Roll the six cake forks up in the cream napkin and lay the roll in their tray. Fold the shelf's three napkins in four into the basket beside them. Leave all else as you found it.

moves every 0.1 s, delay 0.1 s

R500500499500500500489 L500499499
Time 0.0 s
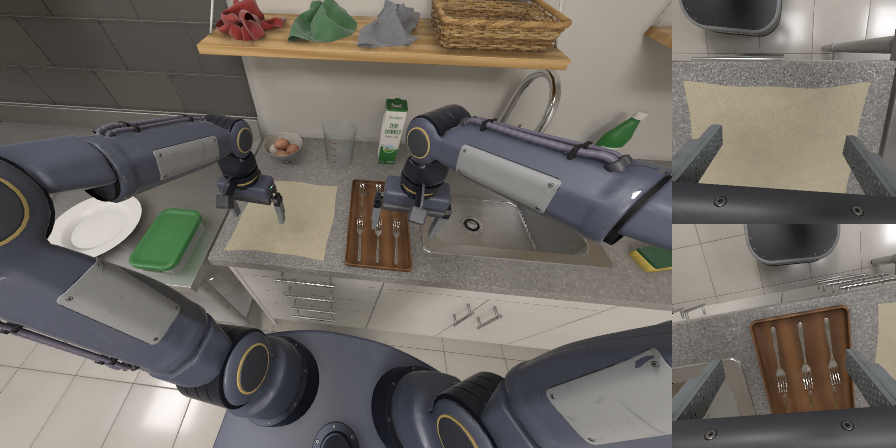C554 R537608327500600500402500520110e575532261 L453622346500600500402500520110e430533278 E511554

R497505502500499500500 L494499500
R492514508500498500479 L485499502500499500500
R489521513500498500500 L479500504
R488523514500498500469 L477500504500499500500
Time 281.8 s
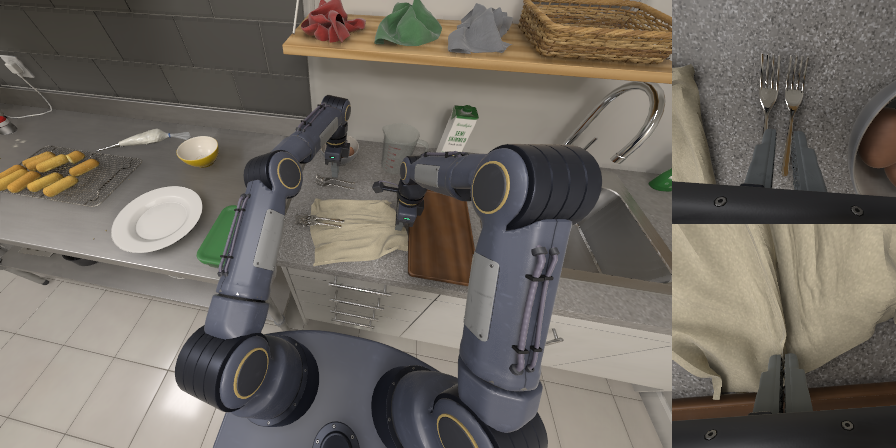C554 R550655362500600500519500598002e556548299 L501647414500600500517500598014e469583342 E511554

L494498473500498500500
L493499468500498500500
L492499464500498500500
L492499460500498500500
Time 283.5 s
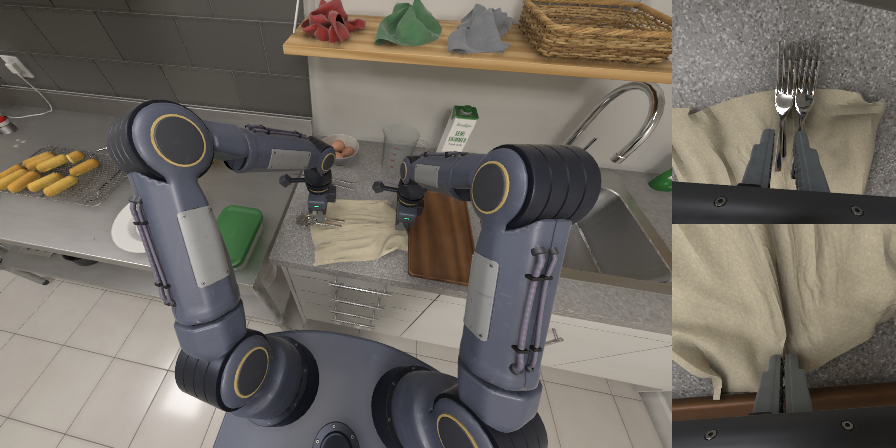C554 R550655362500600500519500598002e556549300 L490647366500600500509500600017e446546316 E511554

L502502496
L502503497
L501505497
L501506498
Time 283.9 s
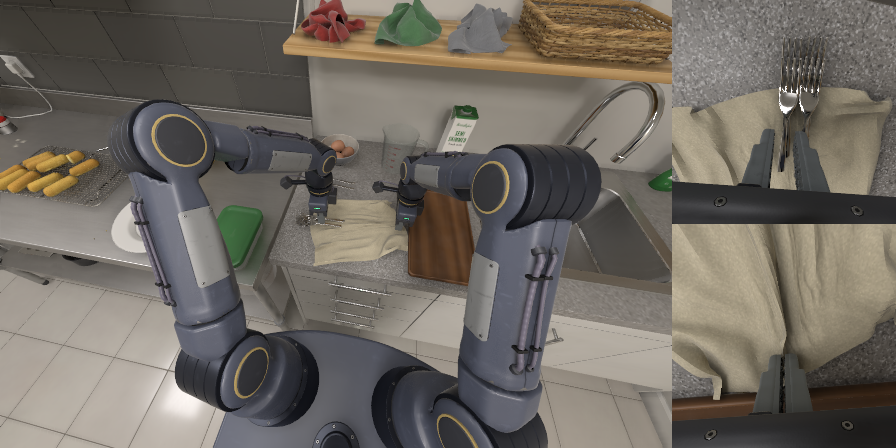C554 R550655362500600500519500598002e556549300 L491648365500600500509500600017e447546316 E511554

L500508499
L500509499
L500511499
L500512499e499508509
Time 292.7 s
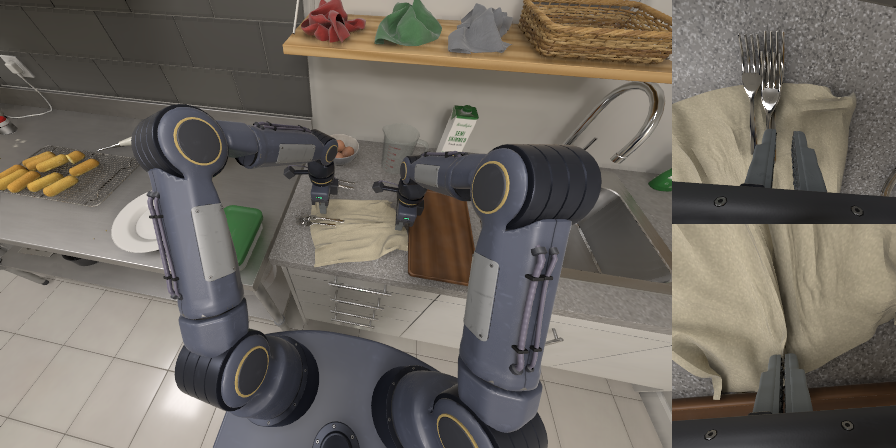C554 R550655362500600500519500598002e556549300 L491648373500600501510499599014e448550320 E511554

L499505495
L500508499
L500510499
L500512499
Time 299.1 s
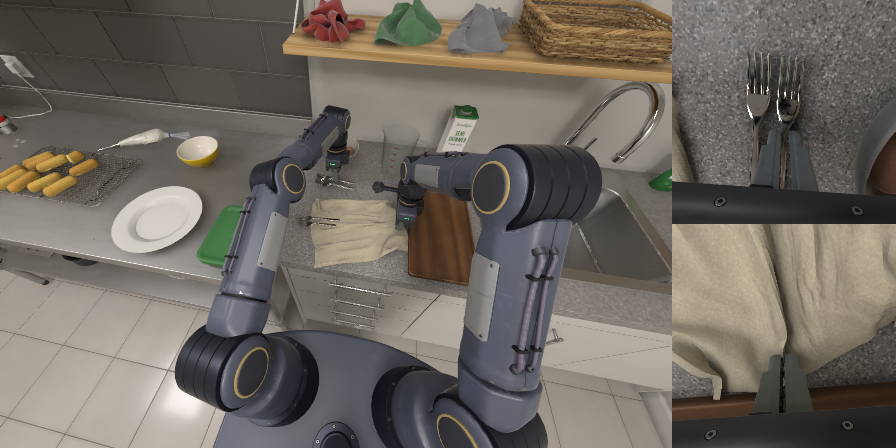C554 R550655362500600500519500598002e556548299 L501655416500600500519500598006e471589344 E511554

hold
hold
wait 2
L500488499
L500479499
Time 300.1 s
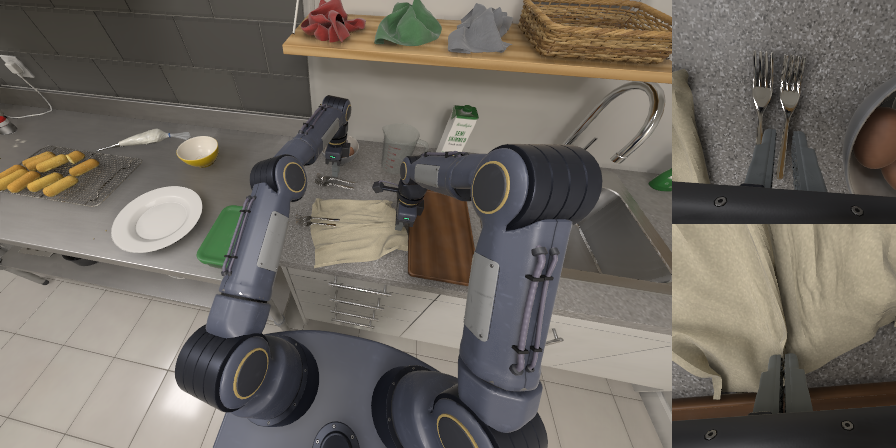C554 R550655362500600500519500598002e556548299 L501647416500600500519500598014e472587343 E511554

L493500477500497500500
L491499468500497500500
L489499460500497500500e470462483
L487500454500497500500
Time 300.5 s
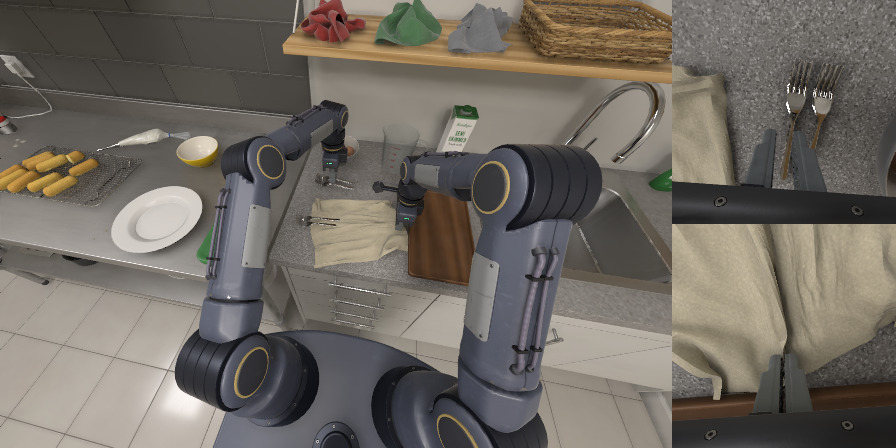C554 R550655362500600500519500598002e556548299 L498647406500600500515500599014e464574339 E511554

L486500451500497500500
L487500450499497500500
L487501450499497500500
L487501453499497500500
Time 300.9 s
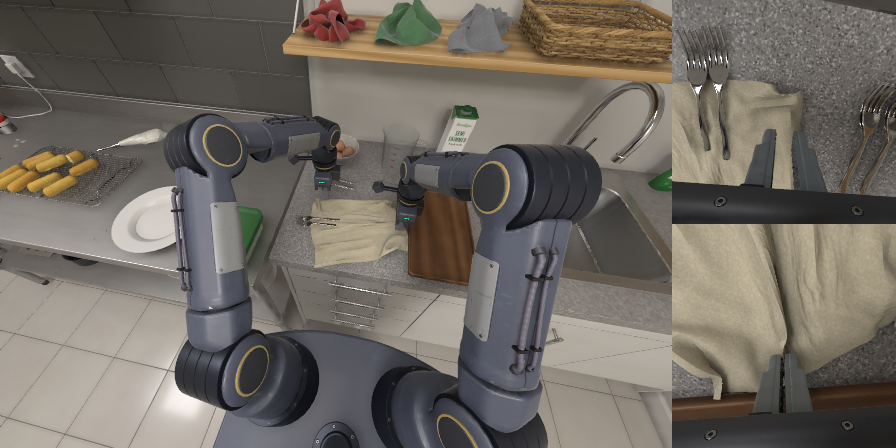C554 R550655362500600500519500598002e556548300 L492648386500600501510499599014e452558328 E511554

L488501458499497500500
L490501464499497500503
L493501473500497500500
L496501483500497500500
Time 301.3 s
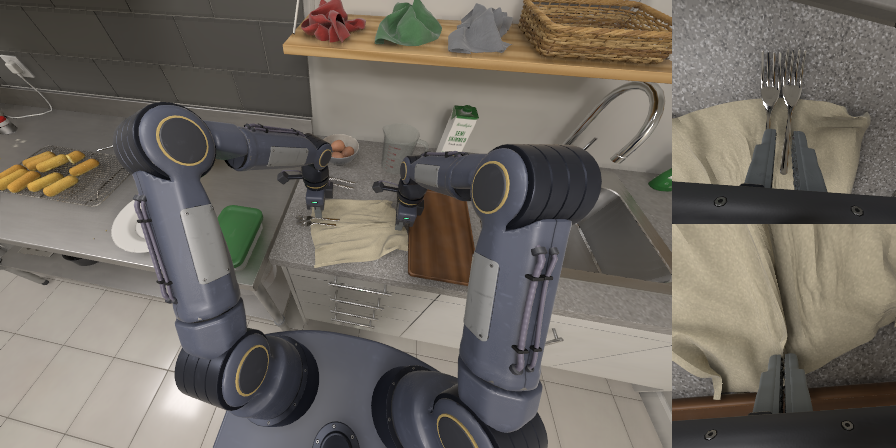C554 R550655362500600500519500598002e556549300 L488648369500600500505500600014e446549319 E511554

L498503491
L500505496
L500509499
L500512499
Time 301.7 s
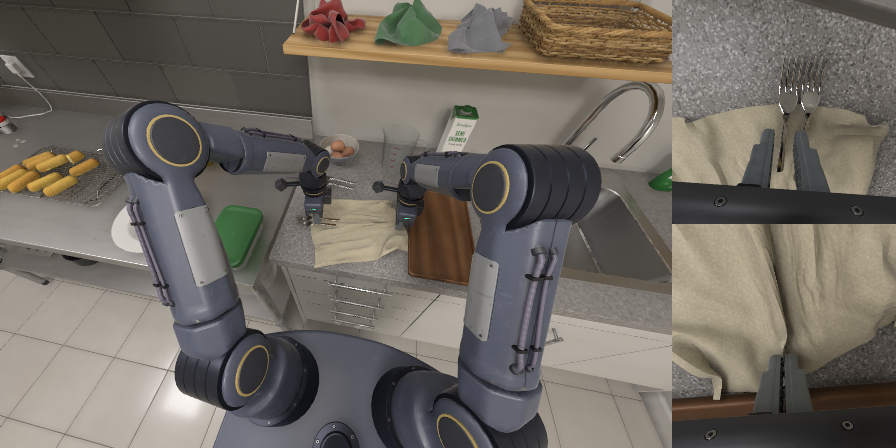C554 R550655362500600500519500598002e556549300 L487650366500600500503500600017e445547316 E511554

L500514499
L500513499
L500508499
hold
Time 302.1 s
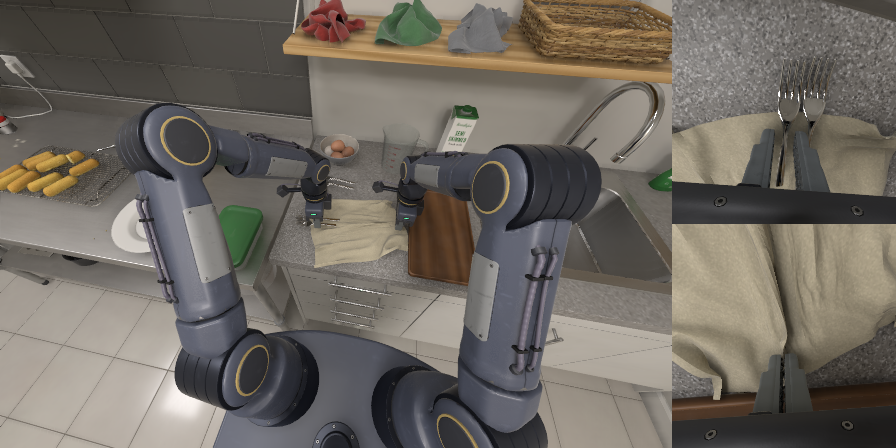C554 R550655362500600500519500598002e556549300 L487656366500600500503500600017e446549319 E511554

hold
hold
L501500499500500500492
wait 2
L500499499
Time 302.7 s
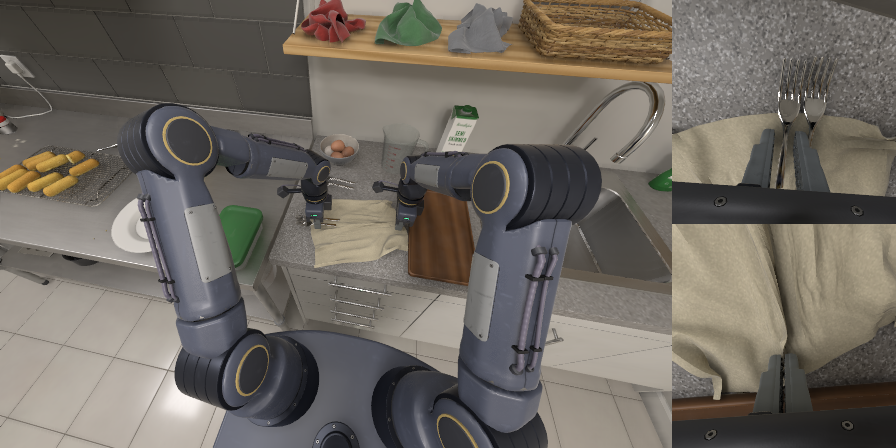C554 R550655362500600500519500598002e556549300 L487656366500600500503500600017e446549320 E511554

L500499499500500500497
hold
L500499499500500500497
hold
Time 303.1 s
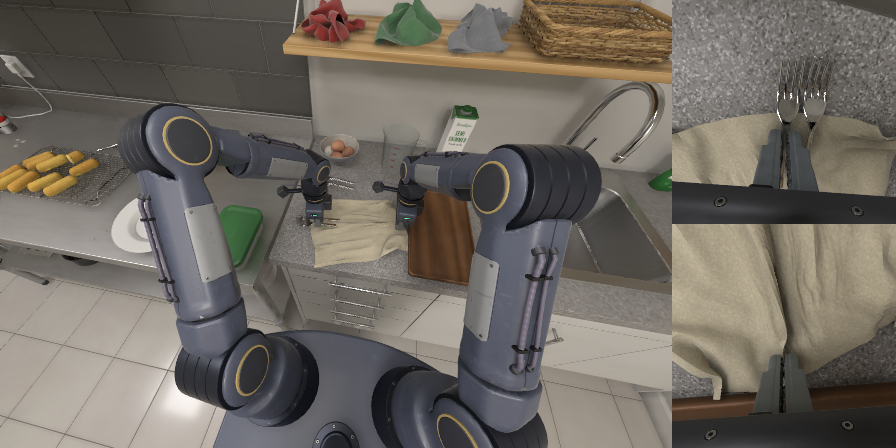C554 R550655362500600500519500598002e556549300 L487656366500600500503500600005e446549320 E511554

hold
hold
L498499499
L495498499
L494498499
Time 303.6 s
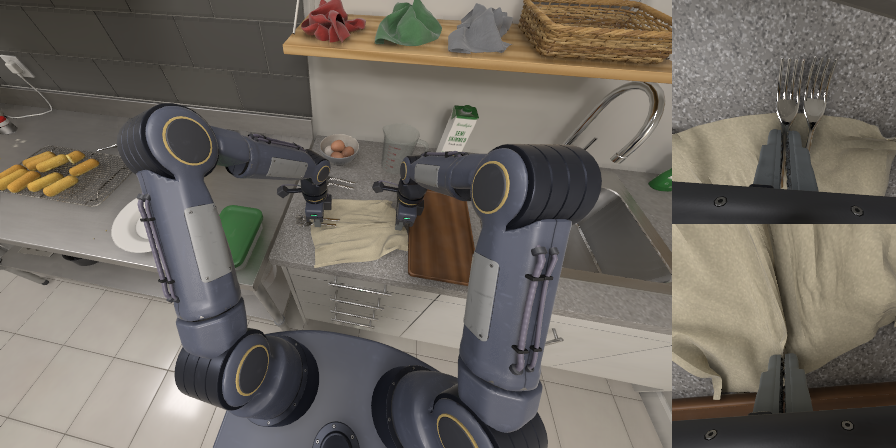C554 R550655362500600500519500598002e556549300 L487656366500600500503500600005e446549320 E511554

L494498499
L494498499
L493498499
L494498499
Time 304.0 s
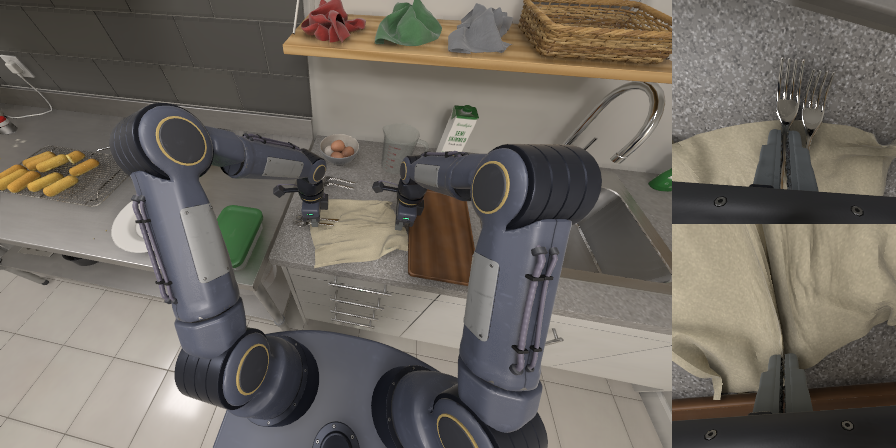C554 R550655362500600500519500598002e556549300 L484656366500600500503500600005e444549319 E511554

L494498500
L493498500
L493498499
L495498499
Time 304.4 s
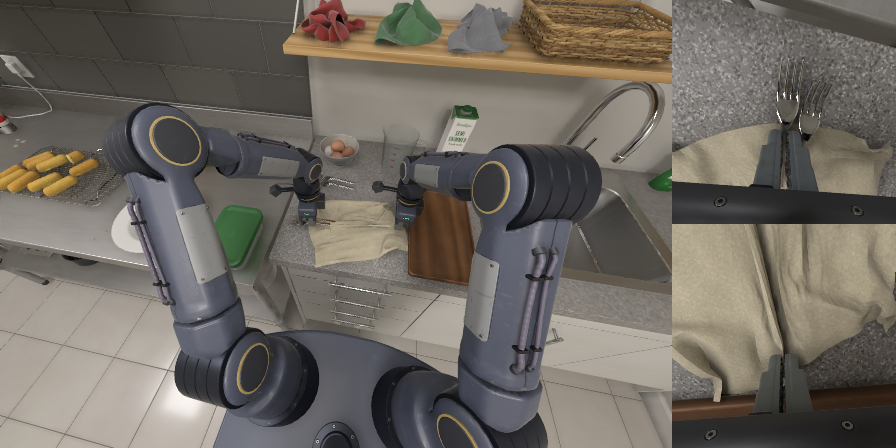C554 R550655362499600500519500598002e556549300 L482655366501600500503500600005e443549318 E511554

hold
hold
hold
hold
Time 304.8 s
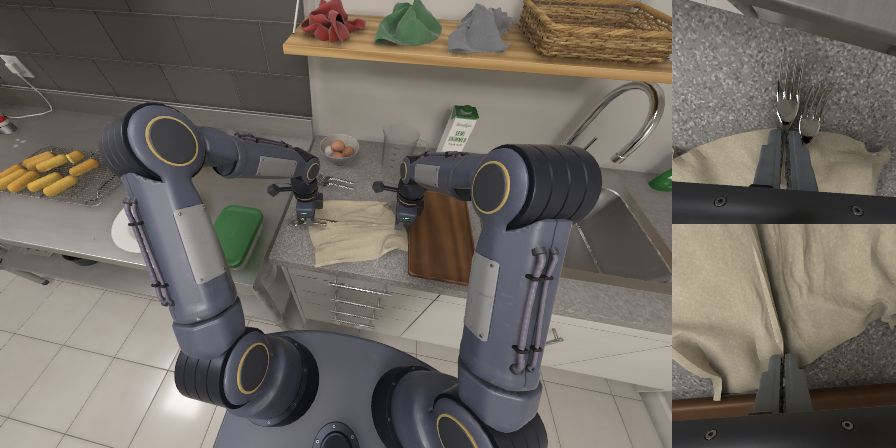C554 R550655362499600500519500598002e556549300 L481655366501600500503500600005e442548317 E511554

L499493499
L499486499
L500483499
L500484499
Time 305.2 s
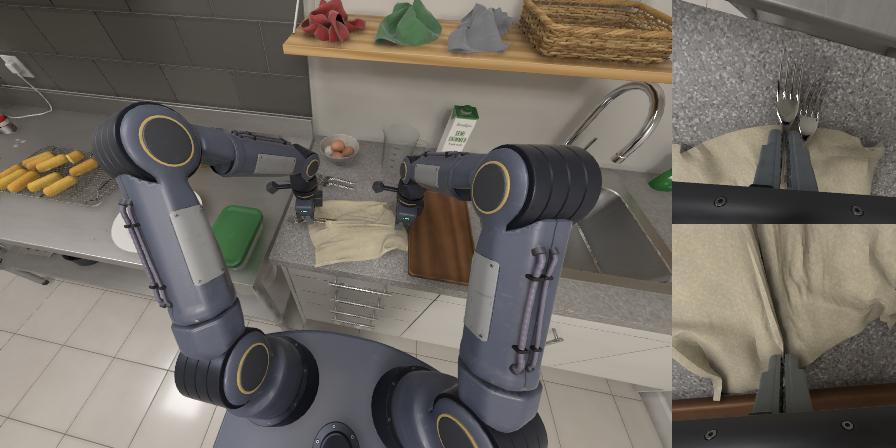C554 R550655362499600500519500598002e556549300 L481652366501600500503500600005e442547316 E511554

L500488499
L500492500
L502496505500502501500
L506498513500503500500
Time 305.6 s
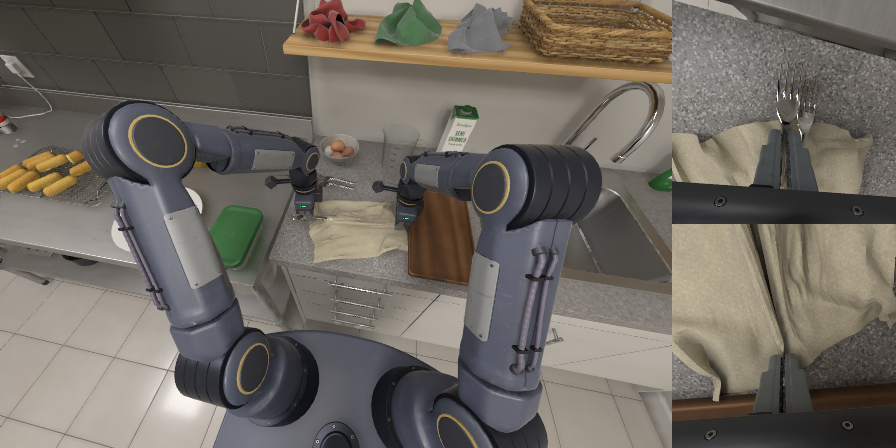C554 R550655362499600500519500598002e556549300 L481648367500600500504500600005e441546314 E511554

L511499524500504500500
L515499533501504500500
L519500541501503500500
L521500546501503500500
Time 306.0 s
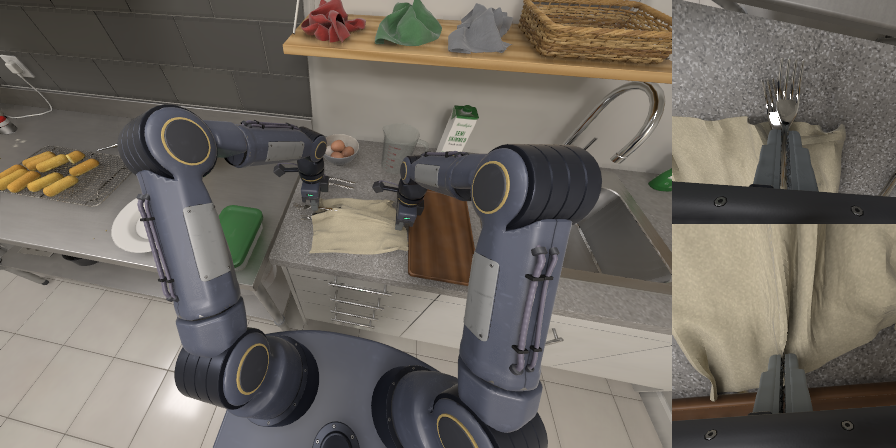C554 R550655362500600500520500598002e556549300 L486648378500600500509500600005e445550321 E511554

L522500547500503500500
L522500546500504500500
L520501544501504500500
L517501538502503500500
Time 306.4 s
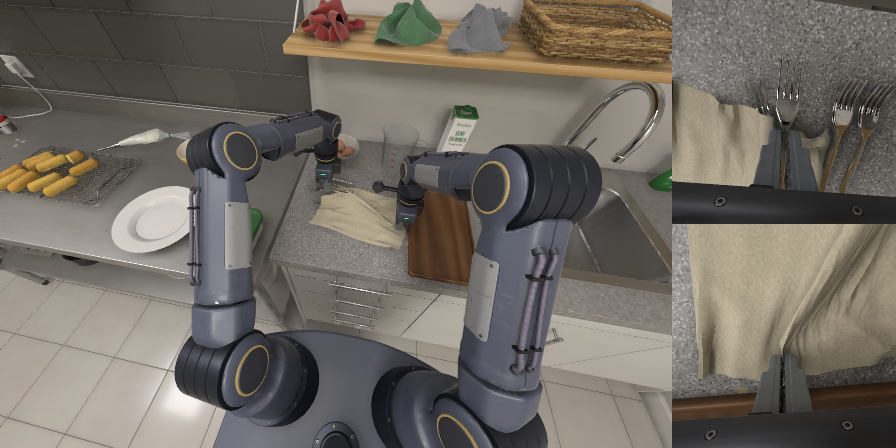C554 R550655362500600500519500598002e556548299 L495648398500600499515501599005e455564333 E511554

L512500528502503500500
L507500519501503500500
L503502509
L501504503
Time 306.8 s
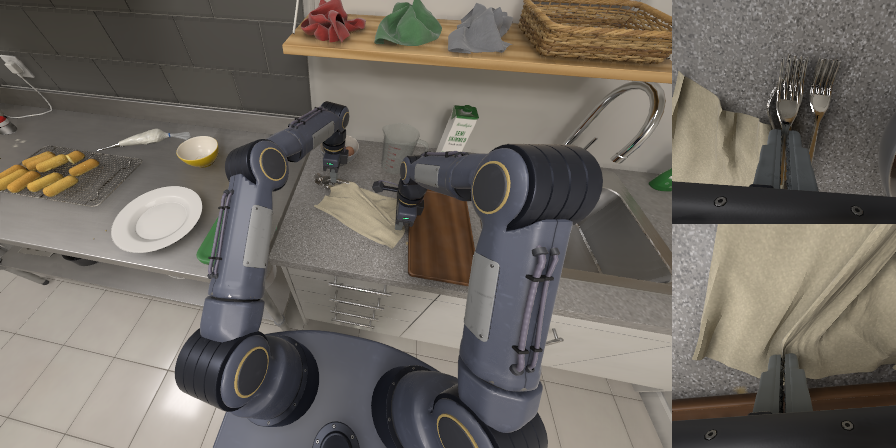C554 R550655362500600500520500598002e556548299 L500649409500600499520501598005e464576340 E511554

L500506500
L500508499
L500509499
L500509498
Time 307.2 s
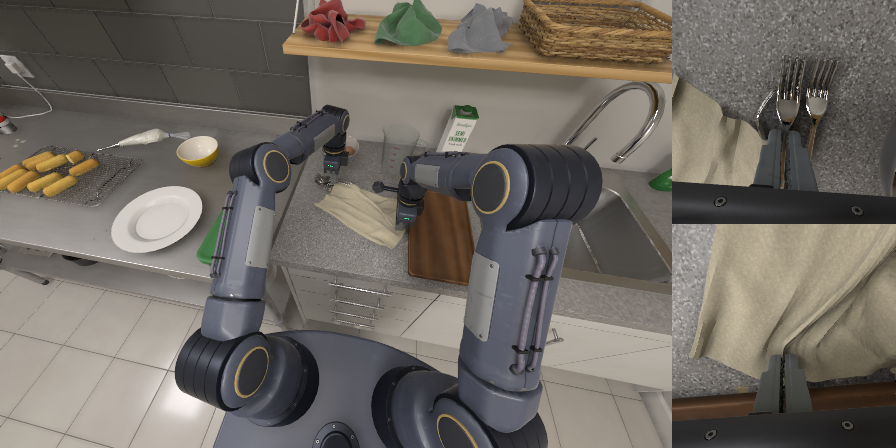C554 R550655362500600500519500598002e556548299 L500652410500600500519500598005e465579341 E511554

L499505498
hold
L500500499
hold
L500500499500500500510
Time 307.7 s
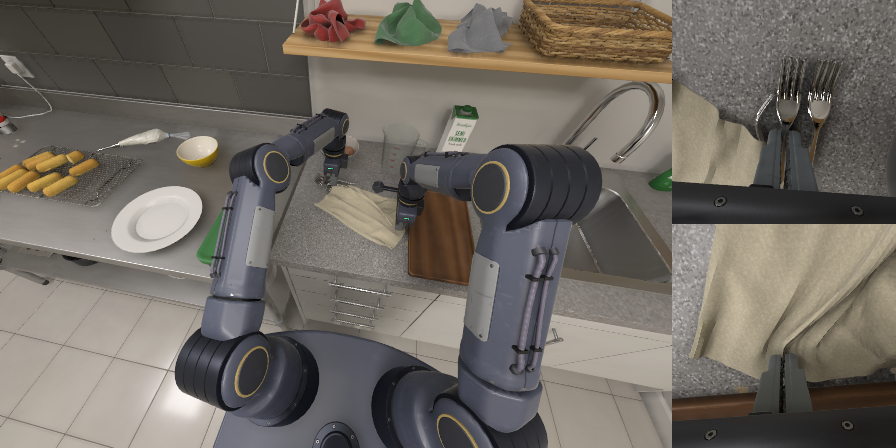C554 R550655362500600500519500598002e556548300 L500654410500600500519500598005e465579341 E511554

L500500499500500500509
hold
hold
hold
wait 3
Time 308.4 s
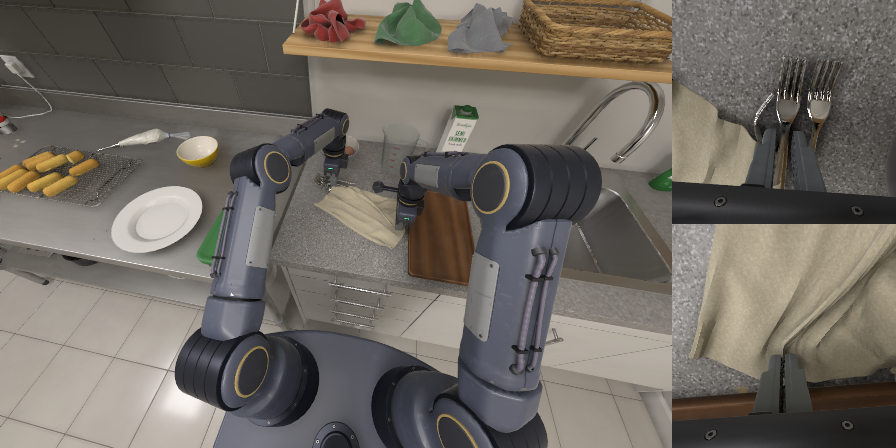C554 R550655362500600500519500598002e556548300 L500654410500600500519500598014e465580341 E511554

hold
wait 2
L500490498
L500481498
L500480499
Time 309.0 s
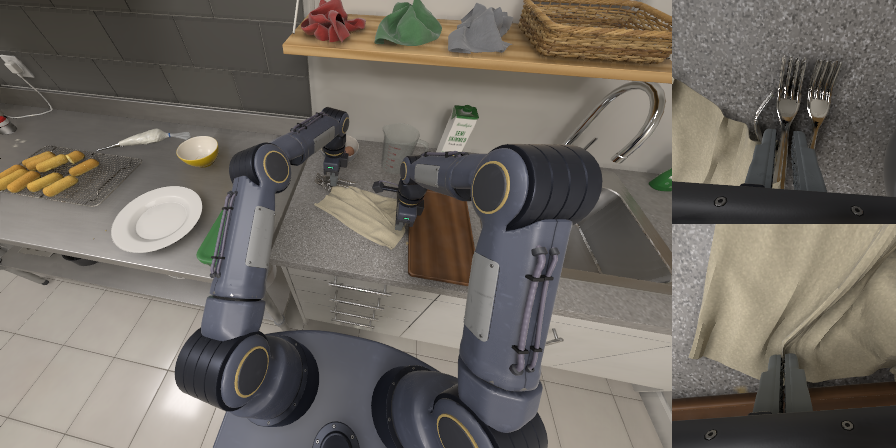C554 R550655362500600500519500598002e556548299 L500652410500600500519500598014e465579341 E511554

L500486498
L498493491500498500500
L494497482500496500500
L489499470500495500500
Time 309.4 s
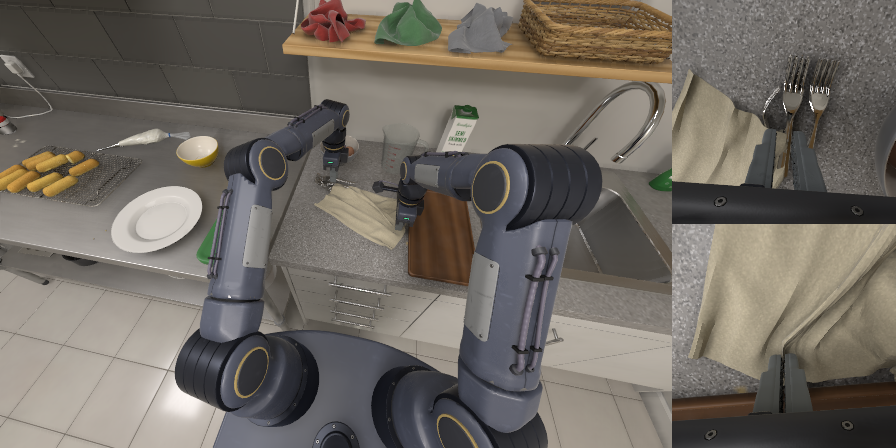C554 R550655362500600500519500598002e556548299 L499647407500600500517500598014e464575339 E511554

L486500459500494500500
L484500450500494500500
L483500446500495500500
L483501448500495500500
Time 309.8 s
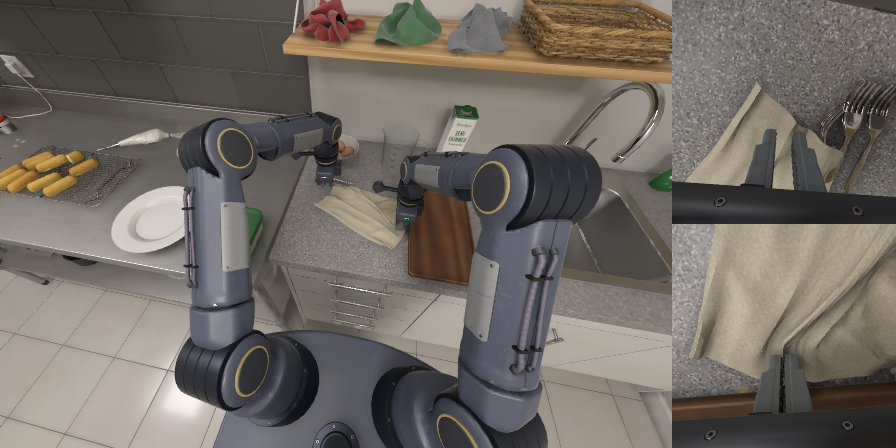C554 R550655362500600500519500598002e556548299 L493648390500600500509500600014e454561331 E511554

L485501453500495500500
L488501464499495500500
L492502476499495500500
L496504488
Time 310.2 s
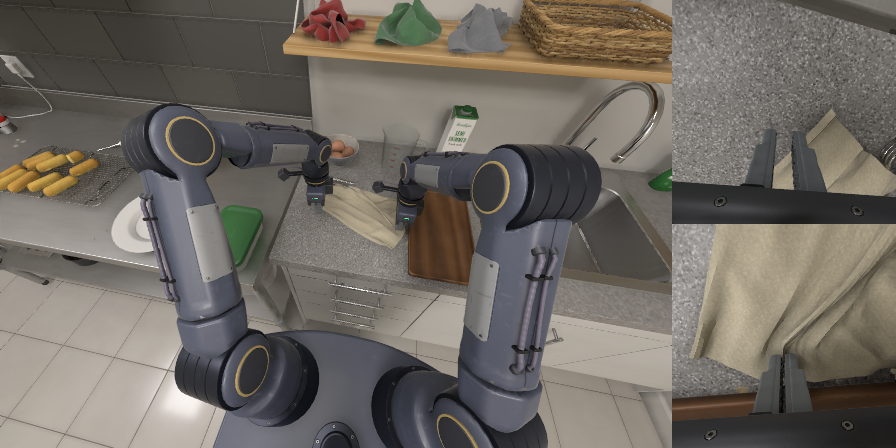C554 R550655362500600500519500598002e556549300 L488648373500600501502499600014e447550320 E511554

L499506495
L500509498
L500511499
L501513499
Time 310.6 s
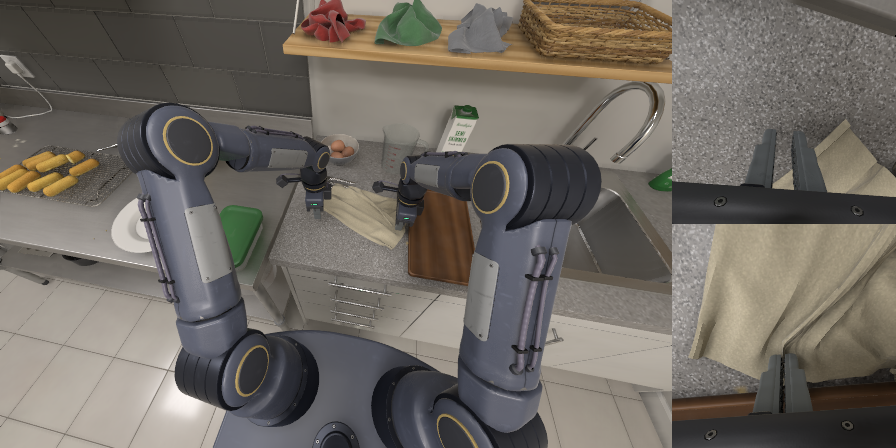C554 R550655362500600500519500598002e556549300 L487652371500600500500500600014e446549319 E511554

L501514499
L500509499
hold
hold
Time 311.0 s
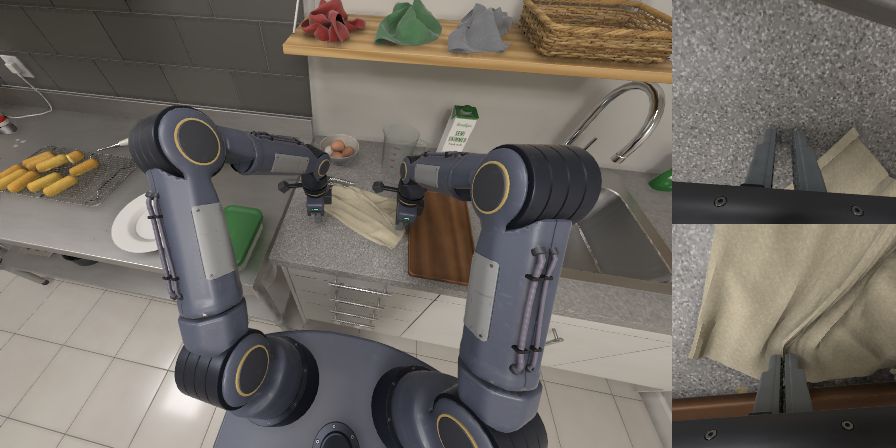C554 R550655362500600500519500598002e556549300 L487656371500600500500500600014e447551322 E511554

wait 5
L500499499500500500494
hold
hold
hold
hold
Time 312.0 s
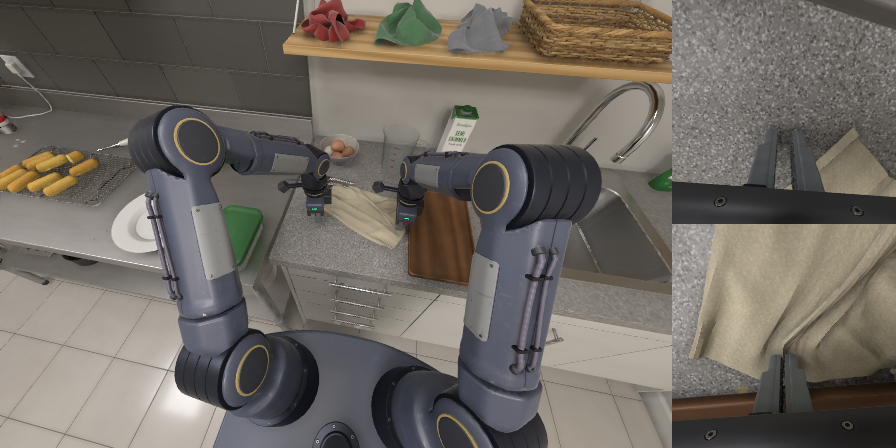C554 R550655362500600500519500598002e556548300 L487656371500600500500500600006e447551322 E511554

L501500499500500500497
hold
hold
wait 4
L498498499
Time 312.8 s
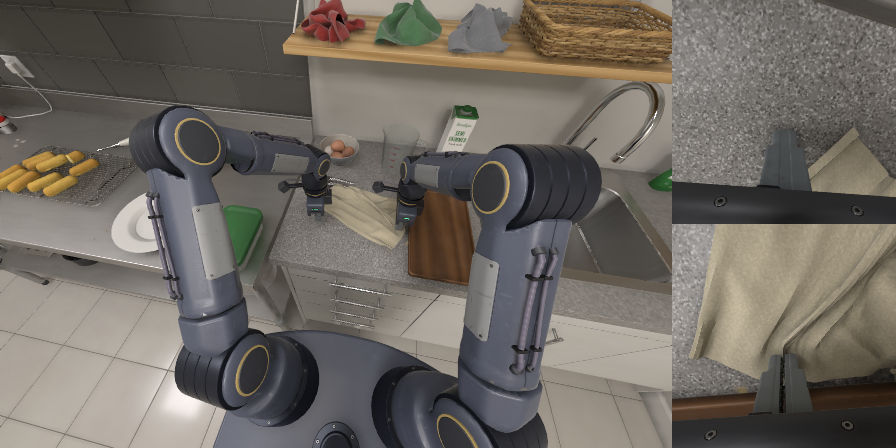C554 R550655362500600500519500598002e556548300 L487656371500600500500500600000e447551322 E511554

L496498499
L496498499
L496498499
L496498499
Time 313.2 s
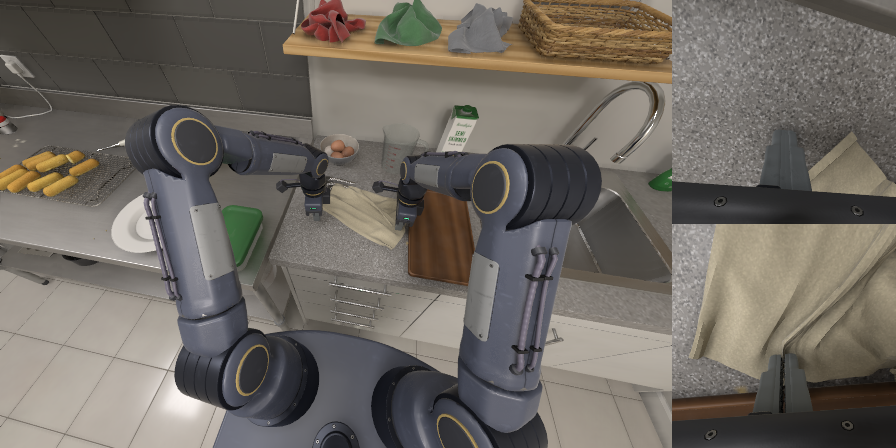C554 R550655362500600500519500598002e556548300 L486656372500600500500500600000e446551321 E511554

L496498499
L496498499
L495498499
L495498499
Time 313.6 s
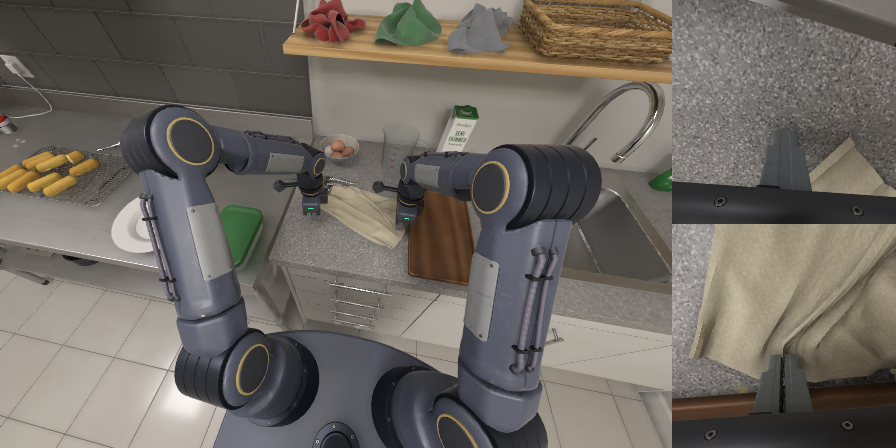C554 R550655362500600500519500598002e556548300 L484655371500600500500500600000e445551321 E511554

L496498499
hold
hold
hold
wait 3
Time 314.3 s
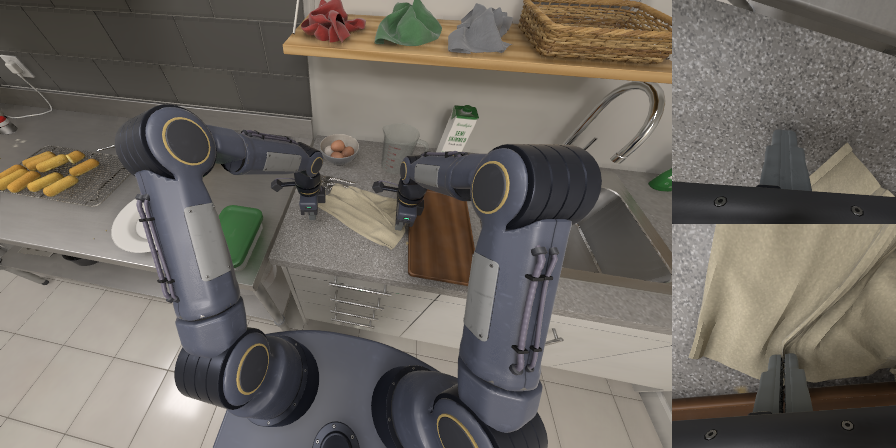C554 R550655362500600500519500598002e556549300 L483655371500600500500500600000e444550320 E511554

L500492499
L500486499
L500483499
L500485499
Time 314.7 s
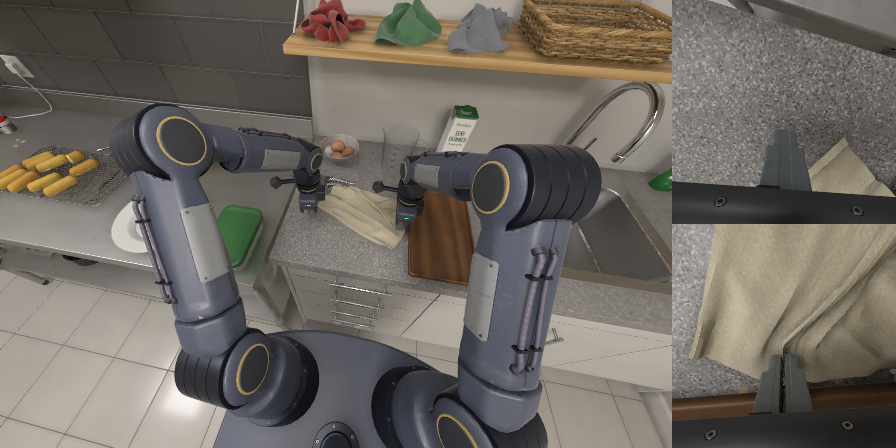C554 R550655362500600500519500598002e556548300 L482651371500600500500500600000e444549319 E511554

L501489499
L501493500
L503496505500502500500
L506498513500504500500
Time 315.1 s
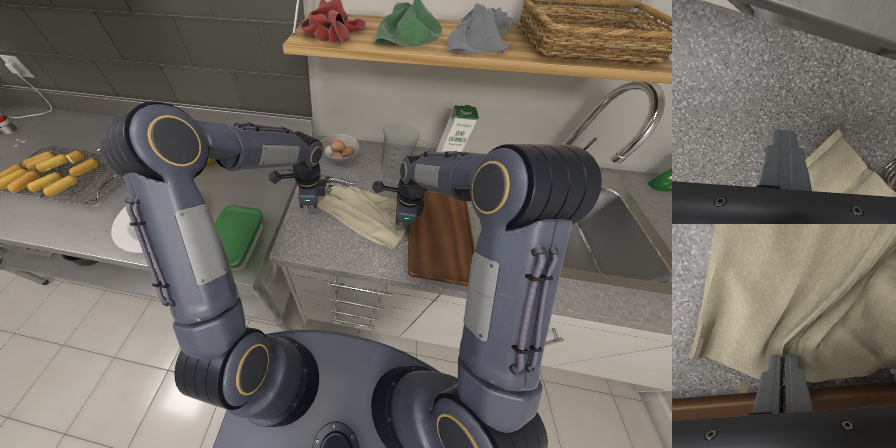C554 R550655362500600500519500598002e556549300 L483647372500600500500500600000e444548317 E511554

L510500524500504500500
L514500534500504501500
L518500543500504500500
L521500547501504500500
